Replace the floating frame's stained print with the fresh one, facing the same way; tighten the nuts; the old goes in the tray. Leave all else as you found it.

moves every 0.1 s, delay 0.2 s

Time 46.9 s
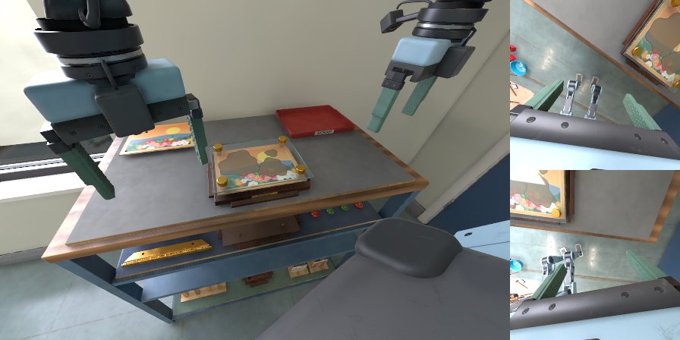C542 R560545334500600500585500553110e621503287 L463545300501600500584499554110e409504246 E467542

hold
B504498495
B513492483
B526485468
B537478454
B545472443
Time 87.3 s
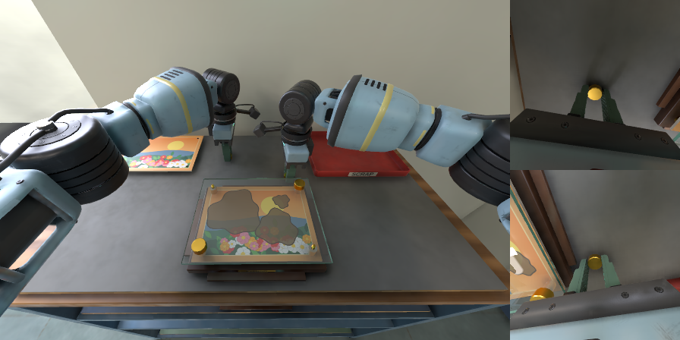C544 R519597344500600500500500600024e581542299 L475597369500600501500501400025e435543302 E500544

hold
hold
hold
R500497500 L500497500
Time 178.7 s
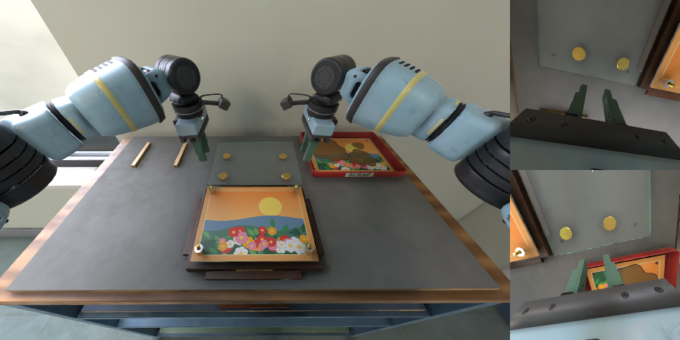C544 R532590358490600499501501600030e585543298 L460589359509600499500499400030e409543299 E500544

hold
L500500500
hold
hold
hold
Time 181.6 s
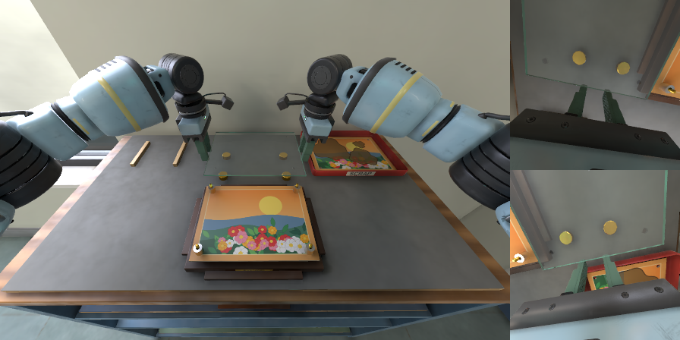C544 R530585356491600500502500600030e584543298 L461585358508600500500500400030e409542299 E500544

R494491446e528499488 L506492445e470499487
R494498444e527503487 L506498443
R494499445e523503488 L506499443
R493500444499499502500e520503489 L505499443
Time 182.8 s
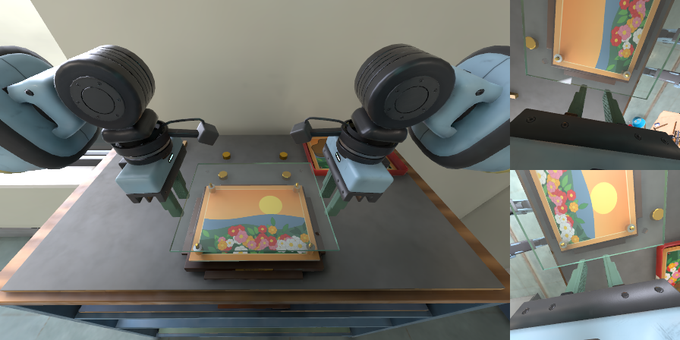C544 R530575305492600500501500600030e607539286 L461575306508600500501500400030e385539287 E500544

hold
hold
R494506499501500503500 L506506499
R494514499 L506513499501501497500
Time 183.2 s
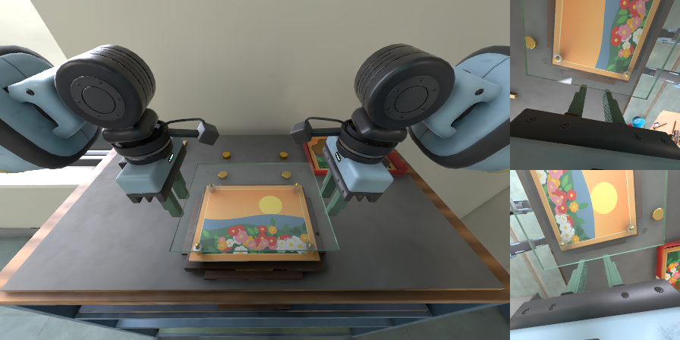C544 R530575305492600500501500600030e607539286 L461575306508600500501500400030e385539287 E500544

R494519500 L506518499
R494521500 L506520499
R494517500 L506517499
R494511500 L506511499
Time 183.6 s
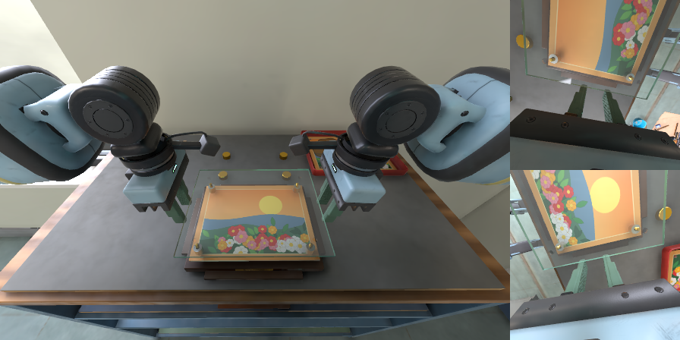C544 R530582305492600501501499600030e607542286 L461581306508600500501500400030e385542287 E500544

R494505500
hold
L506500498
hold
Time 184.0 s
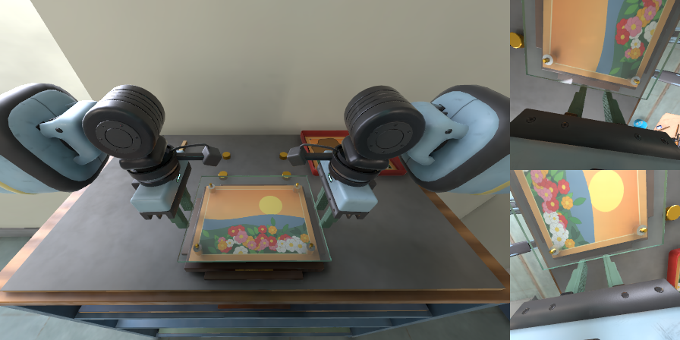C544 R530586305492600501501499600030e608545286 L461585306508600501501500400030e384545286 E500544

hold
R494501500 L506501499
R494502500 L506503499
R494503500 L506503499
R494503499 L506503499
R494502499
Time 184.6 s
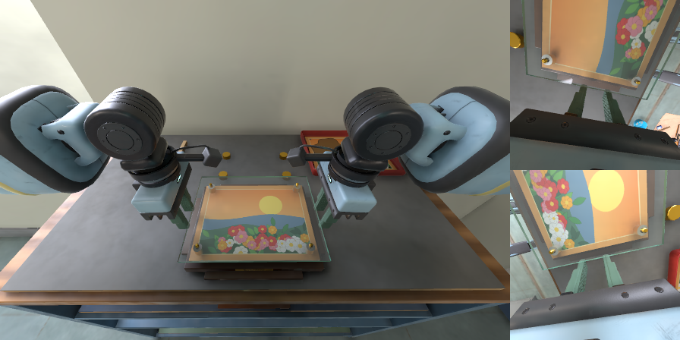C544 R530587305492600501501499600030e608546286 L461586306508600501501500400030e384545286 E500544

hold
hold
hold
R497500500500500502510 L503499499500501498510
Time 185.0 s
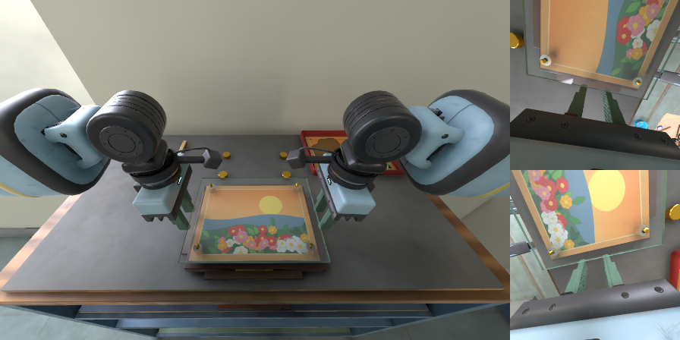C544 R530587305492600501501499600030e608546286 L461587306508600501501501400030e384545286 E500544

R500499500 L500499499
R503498498 L497498499
R506496499 L495496500
R504489500 L496489500
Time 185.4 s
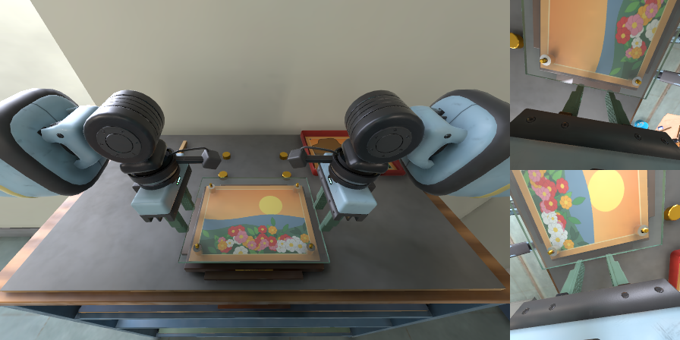C544 R530587305491600501501499600040e608546285 L461587306509600501500501400040e383545286 E500544

R501482502 L499482503
R496481512e492487506 L503481519500500501500e510486506
R492486524500499498500 L508485536
R489493531 L511493546499500502500
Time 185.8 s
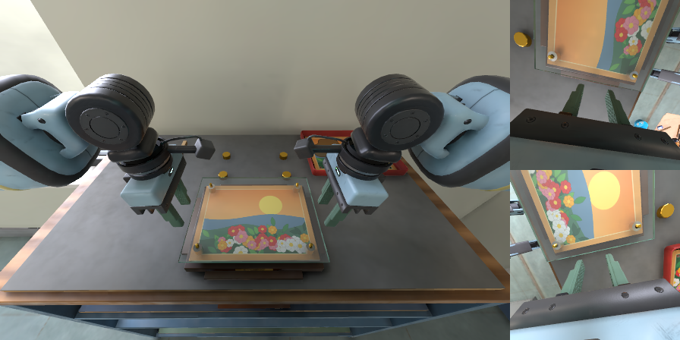C544 R531582306490599501501499600040e610544285 L460581308510600501500501400040e382544285 E500544

R488498534500500498500 L511499550
R489499534500500497500 L511500550500500502500
R488500534 L511500549501500503500
R488500534500500498500 L511500550e535492514
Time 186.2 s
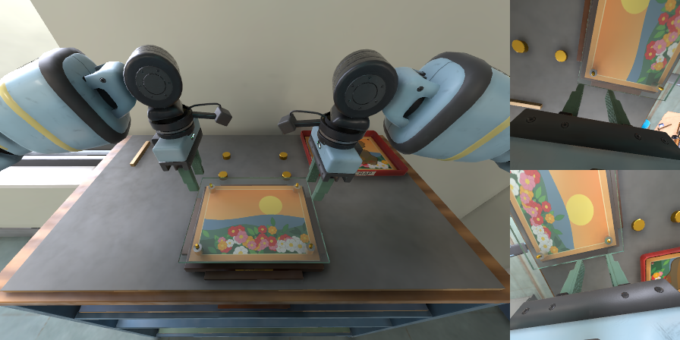C544 R527579319493600500500500600040e601541290 L464578328507600499500499400040e393541292 E500544

R489501534500500498500 L511500550501500502500
R489504532501500498500 L511499548501500502500
R490508528501500498500e477497508 L511501545501500502500
R493513523501500498500 L509508540501500502500
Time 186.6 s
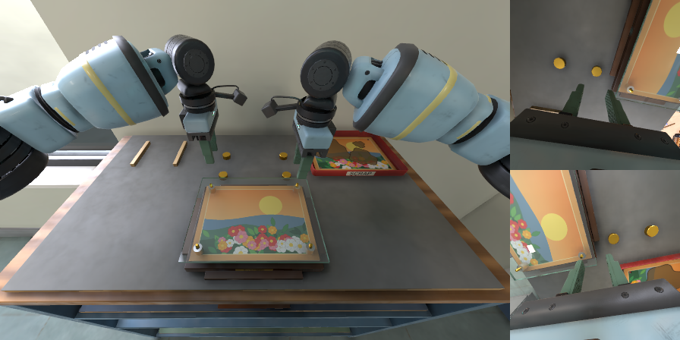C544 R521579334496600500500500600040e590540296 L469578350504600499500499400040e409538298 E500544

R495519517500500498500 L507517535
R496522512 L506524528501500501500
R498520507501500499500 L504527516501501502500
R499515502 L502524507
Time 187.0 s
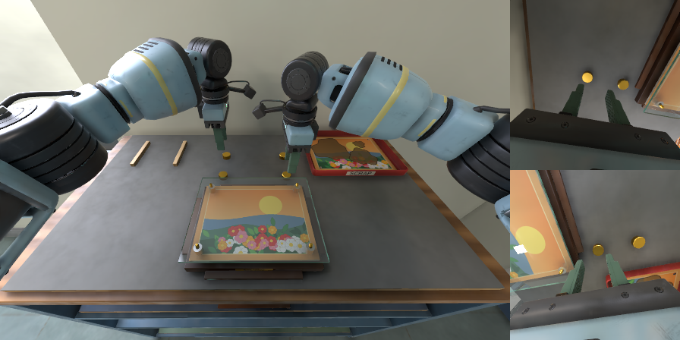C544 R518586344499600499500501600040e581541299 L473583366502600499500499400040e429538302 E500544

R499508500 L500513502
L499505500
hold
hold
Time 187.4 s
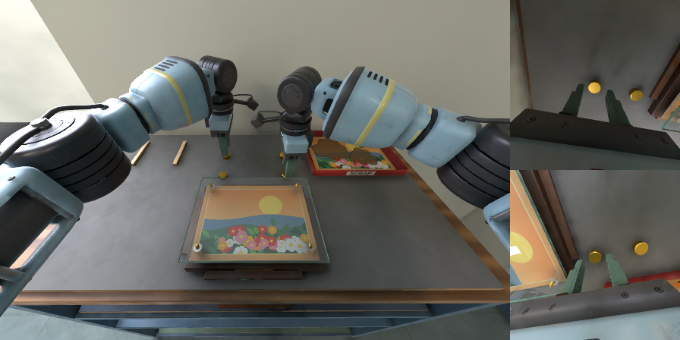C544 R518591345500600500500500600040e579544299 L473591369500600500499500400040e436542302 E500544

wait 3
R501504500 L500503501
R501508501 L501508501
R501514501 L501514500
R500516501 L500516500
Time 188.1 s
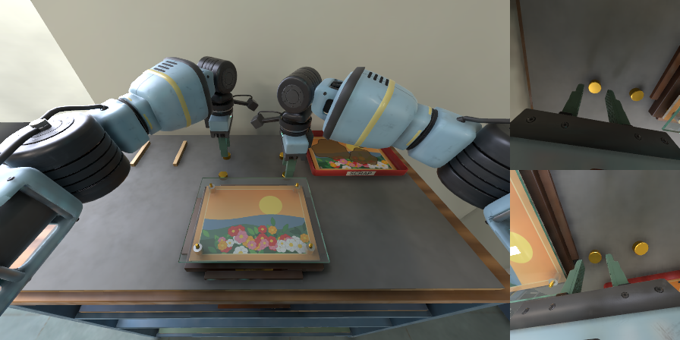C544 R518592345500600500500500600040e580545299 L473592369500600500499500400040e436543302 E500544

R500511500 L499511500
hold
hold
hold
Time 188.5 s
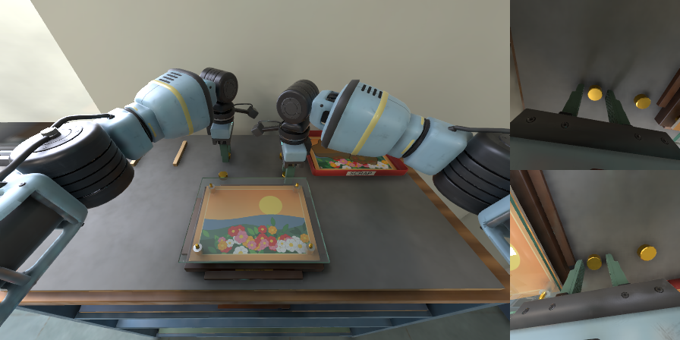C544 R518597345500600500500500600040e580548299 L473597369500600500499500400040e436546302 E500544

R500500500500500500475 L500500500500500500475
hold
hold
hold
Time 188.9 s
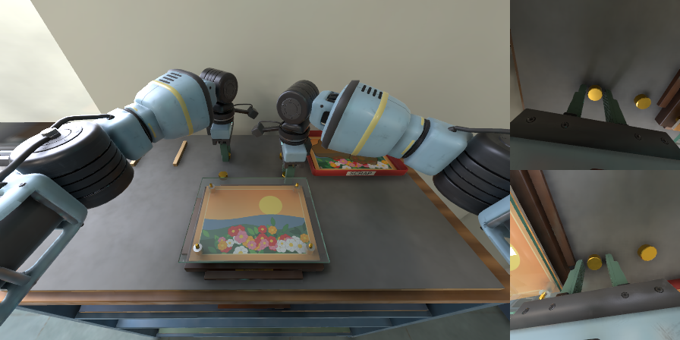C544 R518597345500600500500500600032e580548299 L473597369500600500499500400026e436546302 E500544

R500499500 L500499500
R500495500 L500495500
R499488500500497500500 L500489500500496500500
R499478499499483500500 L500481499500481500500
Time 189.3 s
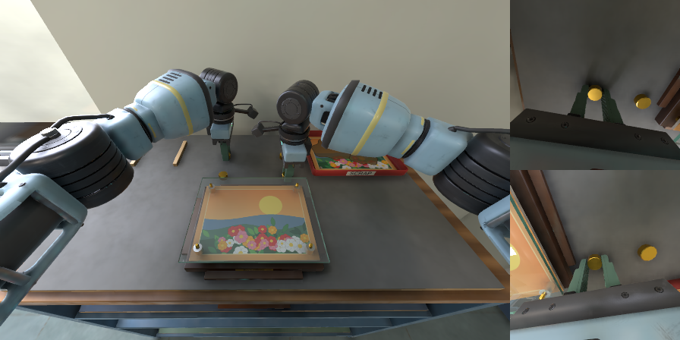C544 R518597345500600500500500600025e580548299 L473597369500600500499500400025e435546302 E500544

R500470497499467500500e499482501 L500475498501465500500e499484500
R501466493500458500500e501479500 L500472496501456500500
R501465488500455500500e503481499 L499470494501451500500
R501469481499454500500e507485497 L499472490500451500500
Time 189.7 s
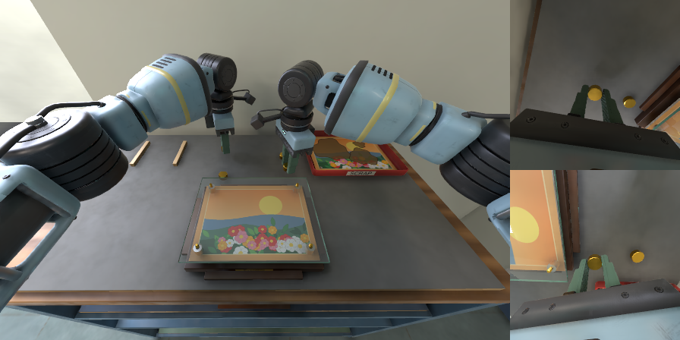C544 R518587344500600500466500594025e579543299 L473588369500600500536500407025e435541302 E500544

R501474475499455500500e510484496 L499475486500452500500
R502484471499457500500e515484494 L499480482501454500500
R502494468499458499500e516492494 L498486477500455500500
R501497467499459500500e514499495 L498489476501456500500
